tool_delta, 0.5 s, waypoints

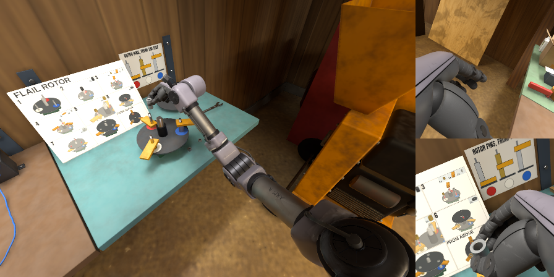R -236 399 619, -80 58 -15, -20 -2 98, 15, tips 16 31 124, 22 61 125, 5 61 125, -12 43 56, -28 40 51. L -563 333 -273, -82 57 3, 3 0 100, 96, tips 15 12 123, 26 -105 124, 5 -106 125, -16 -106 122, -40 -102 103. Base. Head -58 45. Camera 581, 0 71 71, 100 0 0

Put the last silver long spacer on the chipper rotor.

R502485511507499496485t502515495i499492497m500493497r500500500l500499501 L501500500t500500500i500500500m500500500 B500500500
